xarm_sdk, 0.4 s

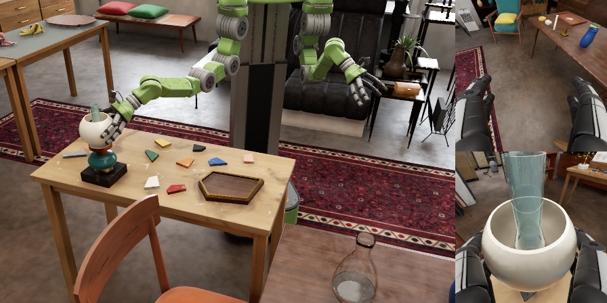R 541 -783 979, 36 -80 -49, -91 -41 0, 122, tips 18 -71 146, 18 66 148, -18 60 149, -18 -65 148. L 551 291 1052, 68 46 -58, 55 -83 -1, 126, tips 18 74 147, 18 -74 147, -18 -74 147, -18 74 147. Base. Camera 1970 -613 1713, -84 18 -51, 20 98 2
right.set_servo_cartesian([540.8, -783.1, 979.3, -179.9, -60.9, -65.7])
right.set_gripper_position(819)
right.move_thumb(18.4, -71.3, 146.0)
right.move_index(18.4, 66.2, 147.7)
right.move_middle(-18.4, 60.3, 149.1)
right.move_ring(-18.4, -64.9, 148.1)
left.set_servo_cartesian([551.2, 291.1, 1051.5, -179.2, -54.8, 33.0])
left.set_gripper_position(850)
left.move_thumb(18.4, 73.9, 146.6)
left.move_index(18.4, -73.9, 146.6)
left.move_middle(-18.4, -73.9, 146.6)
left.move_ring(-18.4, 74.0, 146.6)
base.move(0.0, 0.0, 0.0)

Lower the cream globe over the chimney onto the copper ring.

right.set_servo_cartesian([540.1, -782.5, 972.3, -180.0, -61.0, -65.7])
right.set_gripper_position(722)
right.move_thumb(18.3, -59.3, 149.2)
right.move_index(18.4, 37.7, 151.4)
right.move_middle(-18.4, 37.8, 151.0)
right.move_ring(-18.4, -36.0, 151.7)
left.set_servo_cartesian([551.0, 291.3, 1051.5, -179.3, -54.8, 33.1])
base.move(0.1, -0.1, 0.0)
